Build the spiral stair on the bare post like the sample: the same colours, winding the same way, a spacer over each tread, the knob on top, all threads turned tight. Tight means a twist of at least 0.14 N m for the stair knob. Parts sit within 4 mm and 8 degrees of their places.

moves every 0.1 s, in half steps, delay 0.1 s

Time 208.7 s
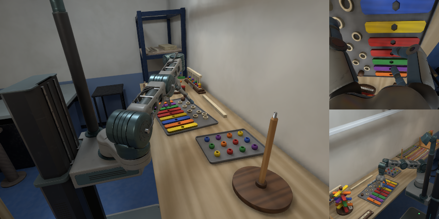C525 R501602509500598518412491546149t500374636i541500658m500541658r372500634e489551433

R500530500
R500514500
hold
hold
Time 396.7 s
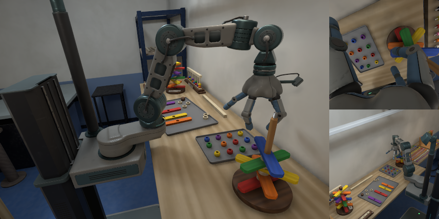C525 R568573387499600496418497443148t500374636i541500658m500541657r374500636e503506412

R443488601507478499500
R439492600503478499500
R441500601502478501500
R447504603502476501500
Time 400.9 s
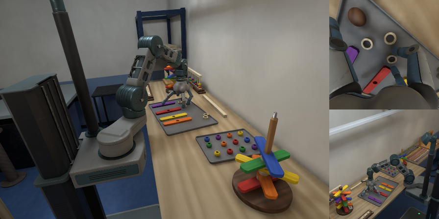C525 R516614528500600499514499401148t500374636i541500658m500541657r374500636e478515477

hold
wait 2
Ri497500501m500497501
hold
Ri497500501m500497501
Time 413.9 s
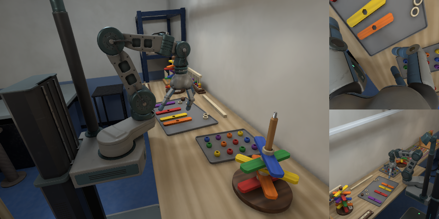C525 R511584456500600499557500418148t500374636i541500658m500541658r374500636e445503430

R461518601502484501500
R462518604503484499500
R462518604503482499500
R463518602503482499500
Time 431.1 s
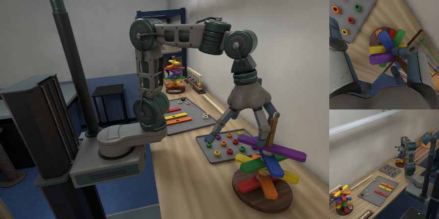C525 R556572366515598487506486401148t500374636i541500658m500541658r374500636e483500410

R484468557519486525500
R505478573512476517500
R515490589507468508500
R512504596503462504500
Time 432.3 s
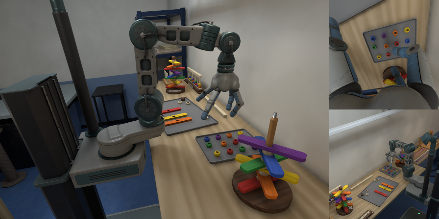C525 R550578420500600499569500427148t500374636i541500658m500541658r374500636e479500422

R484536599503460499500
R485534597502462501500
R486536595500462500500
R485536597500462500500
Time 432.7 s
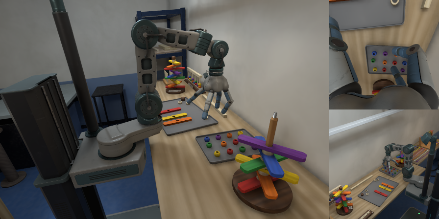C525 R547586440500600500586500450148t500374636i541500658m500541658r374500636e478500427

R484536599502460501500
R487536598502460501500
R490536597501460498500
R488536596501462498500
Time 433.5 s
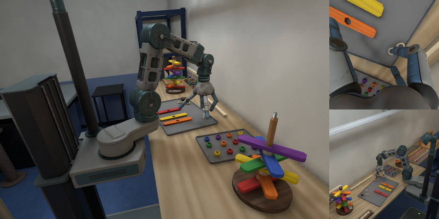C525 R542603476500600500600500497148t500374636i541500658m500541658r374500636e487503443

R500526500
R499510497501500498500
hold
hold
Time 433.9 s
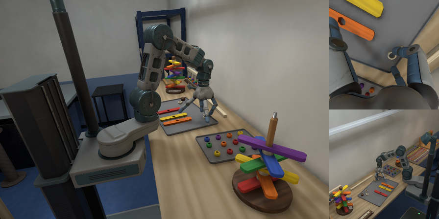C525 R542608476500600500600500498148t500374636i541500658m500541658r374500636e489504444

hold
hold
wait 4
R497498516
R490494535
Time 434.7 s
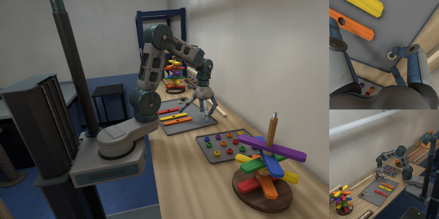C525 R542608476500600500600500498148t500374636i541500658m500541658r374500636e489504444

R479490563
R471488584
R469486598
R469486603
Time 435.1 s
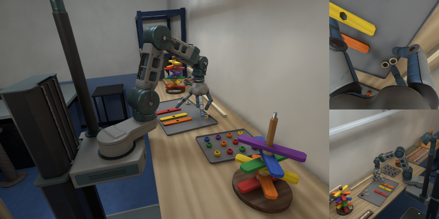C525 R537606490500600500600500498148t500374636i541500658m500541658r374500636e488505450

R466484604
R466484604
R466484604
R468486600
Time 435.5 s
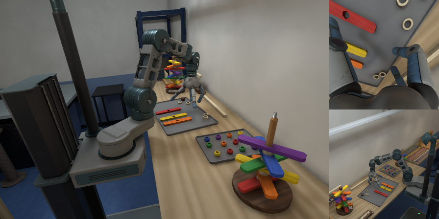C525 R530602512500600500600500498148t500374636i541500658m500541658r374500636e486509461

R472490593
R475496581
R482516558
R488534534
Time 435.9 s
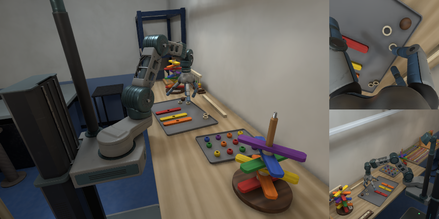C525 R525601531500600500600500498148t500374636i541500658m500541658r374500636e485514473

R496538514
R500528504
R500514500
R501506498
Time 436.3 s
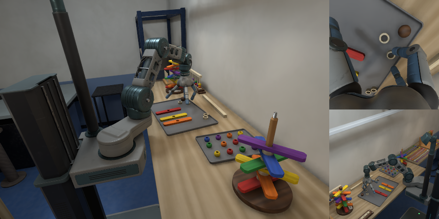C525 R524608534500600500600500498148t500374636i541500658m500541658r374500636e485518478

hold
hold
hold
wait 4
R500514500
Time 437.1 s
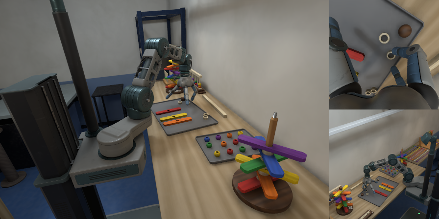C525 R524608534500600500600500498148t500374636i541500658m500541658r374500636e485518477

R500528500
R500536500
R500530500
R500518500
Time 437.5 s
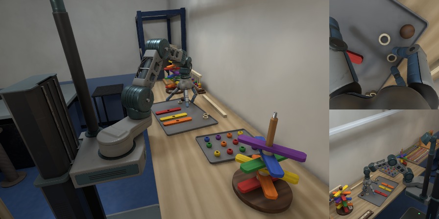C525 R524613534500600500600500498148t500374636i541500658m500541658r374500636e486519479

hold
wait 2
Ri497500501m500497501
hold
Ri497500501m500497501
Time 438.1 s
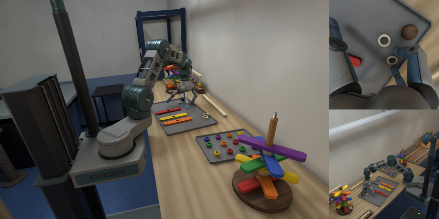C525 R524615534500600500600500498148t500374636i541500658m500541658r374500636e487520479

Ri497500501m500497501
Ri497500501m500497501
Ri497500501m500497501
Ri497500501m500497501
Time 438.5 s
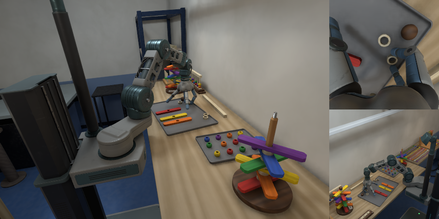C525 R524615534500600500600500498144t500374636i537500659m500537659r374500636e487520479

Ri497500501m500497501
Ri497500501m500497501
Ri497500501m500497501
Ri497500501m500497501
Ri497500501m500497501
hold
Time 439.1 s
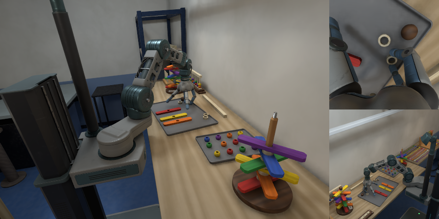C525 R524615534500600500600500498140t500374636i533500661m500533661r374500636e487520479

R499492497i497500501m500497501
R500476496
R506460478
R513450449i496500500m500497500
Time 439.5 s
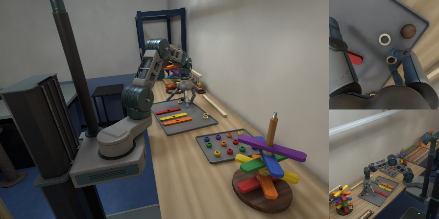C525 R524612533500600500600500498140t500374636i533500663m500532663r374500636e486519478

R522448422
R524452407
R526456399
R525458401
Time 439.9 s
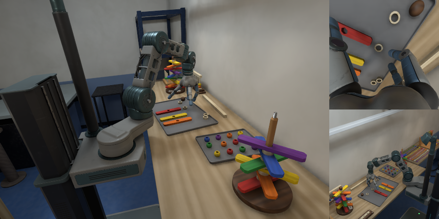C525 R528602517501600501600499498137t500374636i529500663m500530663r374500636e485511467

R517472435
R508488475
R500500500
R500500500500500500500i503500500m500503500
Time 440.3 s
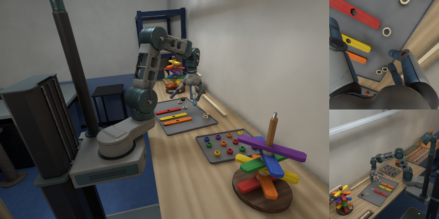C525 R531597506500600501600500498137t500374636i529500663m500529663r374500636e484506457

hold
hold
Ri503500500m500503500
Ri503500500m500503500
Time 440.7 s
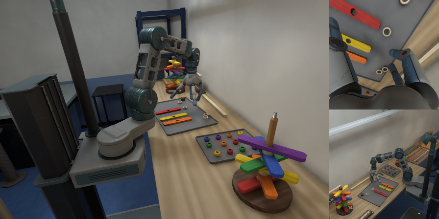C525 R531597505500600501600500498140t500374636i531500663m500532663r374500636e484506457

Ri503500500
Ri503500500m500503500
Ri503500499m500503499
Ri503500499m500503499
R500500500i503500499m500503499
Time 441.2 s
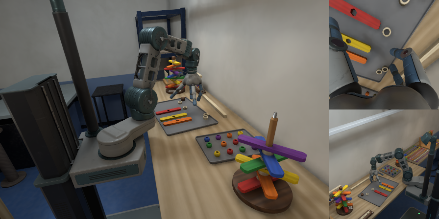C525 R531597506500600501600500498143t500374636i535500663m500536663r374500636e484506457

Ri503500499m500503499
Ri503500499m500503499
Ri503500499m500503499
Ri503500499m500503499
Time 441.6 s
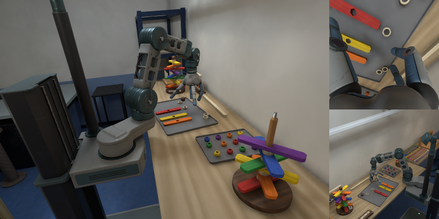C525 R531597506500600501600500498147t500374636i538500661m500539661r374500636e484506457

R502500496i505500498m500504498
R509502482500498500500i503500498m500502498
R517506459500496500500i501500498m500500498
R528510431500494500500i498500498m500498498
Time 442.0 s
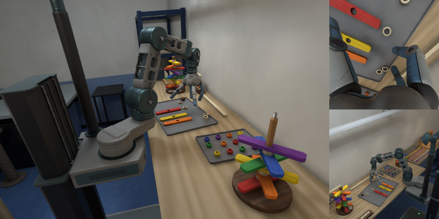C525 R531597504500600501600500499150t500374636i543500660m500543659r374500636e484506456

R536512411500494500500
R542514403499492502500i499500499
R540518406497492501500
R531528424498494499500
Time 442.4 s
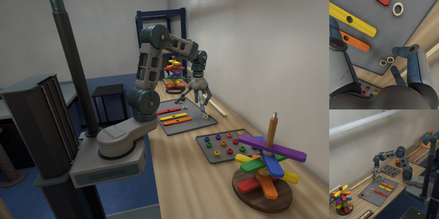C525 R538600488500600501600500503148t500374636i541500658m500541658r374500636e486504447

R520536448
R510534474500498500500
R504526491
R500512500
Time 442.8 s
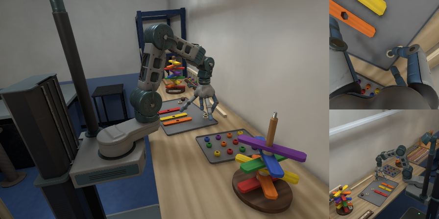C525 R543606476500600500600500507148t500374636i541500658m500541658r374500636e490504443

hold
hold
R500500500
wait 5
R497510501
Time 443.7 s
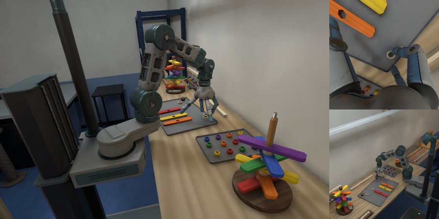C525 R543608476500600500600500507148t500374636i541500658m500541658r374500636e491505443

R496520503
R496526503
R496526503
R497524501
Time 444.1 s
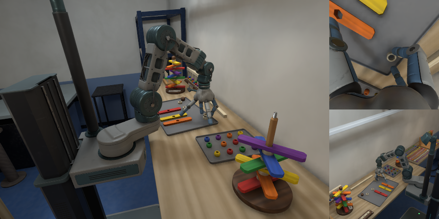C525 R543612476500600500600500507148t500374636i541500658m500541658r374500636e492505445

R500518500
R500510500
hold
hold
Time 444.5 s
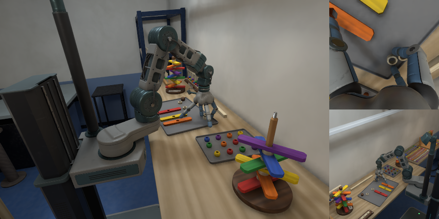C525 R543615476500600500600500507148t500374636i541500658m500541658r374500636e494506446

hold
Ri497500501m500497501
hold
Ri497500501m500497501
Ri497500501m500497501
Ri497500501m500497501
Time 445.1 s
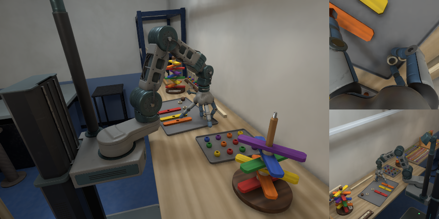C525 R543615476500600500600500507145t500374636i538500659m500538659r374500636e494506446

Ri497500501m500497501
Ri497500501m500497501
Ri497500501m500497501
Ri497500501m500497501
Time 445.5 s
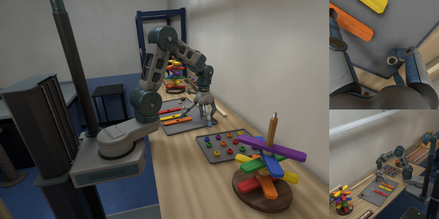C525 R543615476500600500600500507141t500374636i534500660m500534660r374500636e494506446

Ri497500501m500497501
Ri497500501m500497501
hold
Ri497500501m500497501
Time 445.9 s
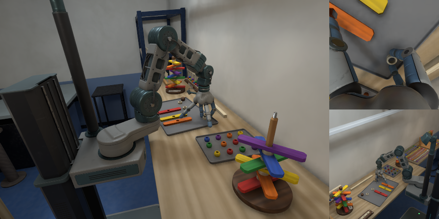C525 R543615476500600500600500507140t500374636i533500661m500532661r374500636e494506446

R501492498
R502476496
R504456482i497500500m500497500
R508442460i497500500m500497500
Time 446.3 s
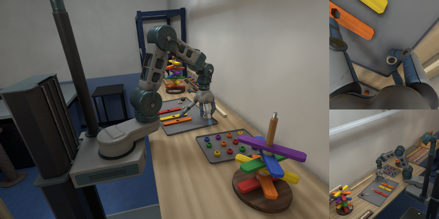C525 R543612476500600500600500507139t500374636i533500663m500532663r374500636e493506445

R515434436
R520432421
R521434413
R520434412
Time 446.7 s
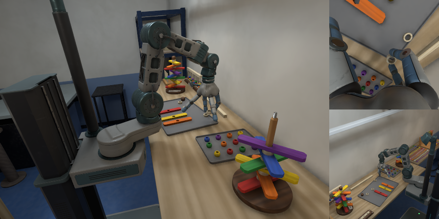C525 R546598462500600501600500507139t500374636i532500663m500532663r374500636e487502436

R520434412497500501500
R521434413
R521434413
R521434413
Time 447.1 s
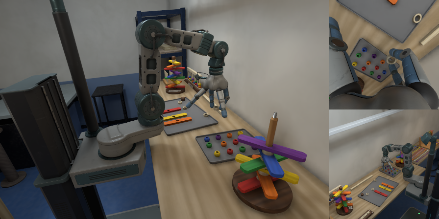C525 R550584444500600500600500507139t500374636i532500663m500532663r374500636e483501426

R521434413
R521434413
R521436413
R521436413
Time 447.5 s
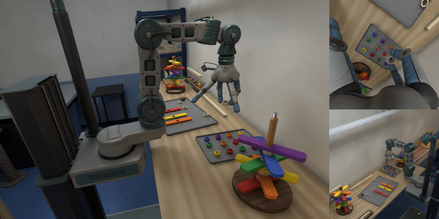C525 R554570426500600500600500507139t500374636i532500663m500532663r374500636e482500419

R521434413
R521434413
R521438413e531504453
R523442409e537506449
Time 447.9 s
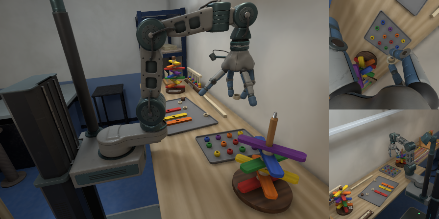C525 R559556407500600500600500507139t500374636i532500663m500532663r374500636e486501412

R523448405
R525454401
R526464399
R526472393
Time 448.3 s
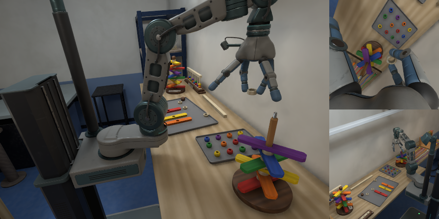C525 R563545387500600500600500507139t500374636i532500663m500532663r374500636e495502402

R526482393
R526492393
R526500397
R523506409
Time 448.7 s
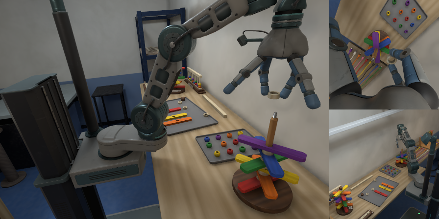C525 R568542365500600500600500507139t500374636i532500663m500532663r374500636e506507389

R519508432
R512508455
R507506477
hold
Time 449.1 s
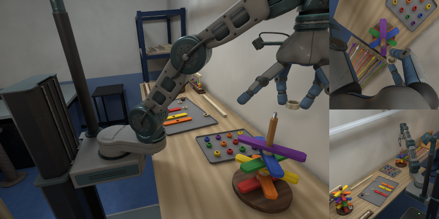C525 R572543352500600500600500507139t500374636i532500663m500532663r374500636e514514378

R501500498
hold
hold
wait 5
R488500503
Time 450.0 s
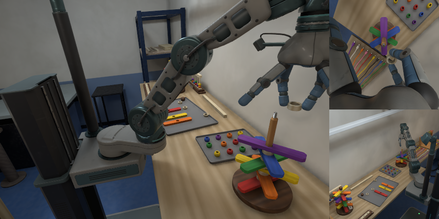C525 R572544352500600499600500507139t500374636i532500663m500532663r374500636e515514377

R471502504
R455502505
R451506506
R464518505
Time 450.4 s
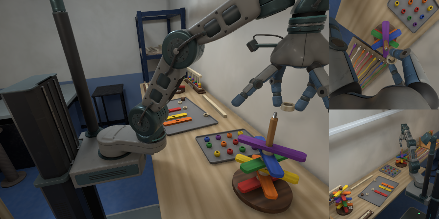C525 R567544352500600500600500507139t500374636i532500663m500532663r374500636e507509380

R480526504
R495528502
R500524500
R500520500
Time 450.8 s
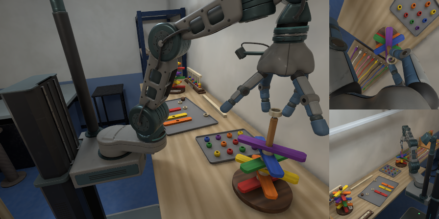C525 R562549353500600499600500507139t500374636i532500663m500532663r374500636e500505384

R500516500
R500510500
hold
hold
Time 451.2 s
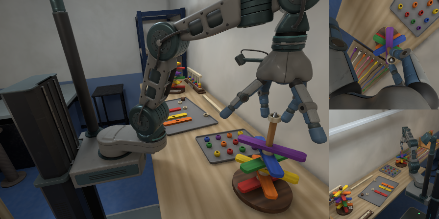C525 R562552353500600499600500507139t500374636i532500663m500532663r374500636e499505384

hold
R500512500
R500530500
R500548500
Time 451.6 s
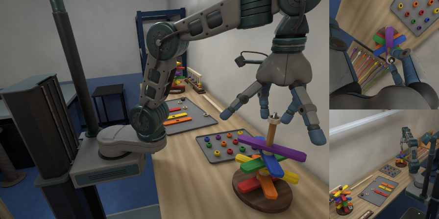C525 R562554353500600499600500507139t500374636i532500663m500532663r374500636e499505385

R500560500
R500564500
R499560502
R499544502
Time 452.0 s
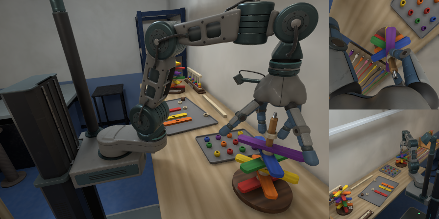C525 R562566353500600500600500507139t500374636i532500663m500532663r374500636e498504386

R498528499
R500514500
hold
hold
